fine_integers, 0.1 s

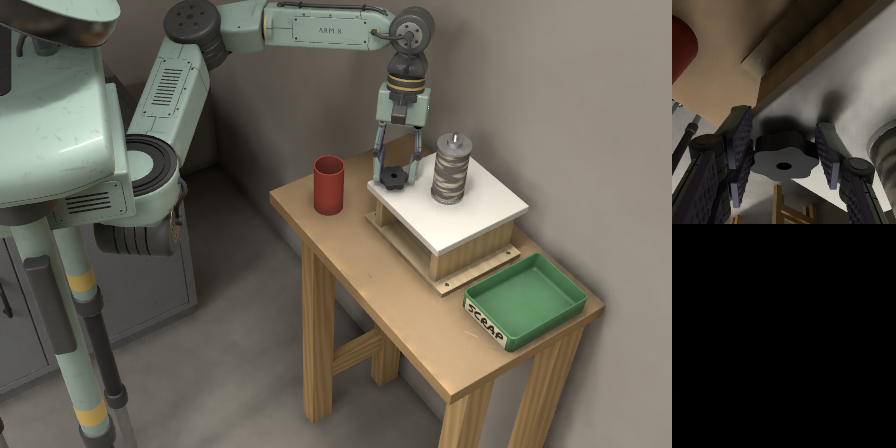R 667 120 911, -14 -28 -95, 90 -44 0, 45. Base. Camera 253 -955 1897, 20 69 -70, 97 -26 2
66747,12046,91091,25044,15600,-3975,4487,0,0,0

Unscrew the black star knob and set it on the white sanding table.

66750,12113,91135,25058,15581,-3972,3525,0,1,0
